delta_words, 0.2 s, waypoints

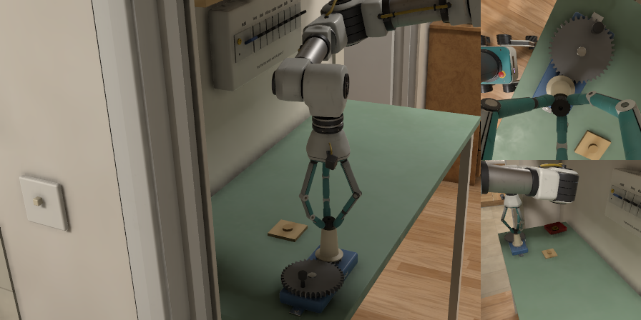R 138 722 1259, 0 100 0, -85 0 53, 20, tips 0 -16 198, 14 8 199, -14 10 199. Base. Camera 844, -2 42 91, 100 6 0

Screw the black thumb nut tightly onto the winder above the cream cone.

R right 1 up 1 cw 33 close 14t500511497i484493494m514487494 B500500500
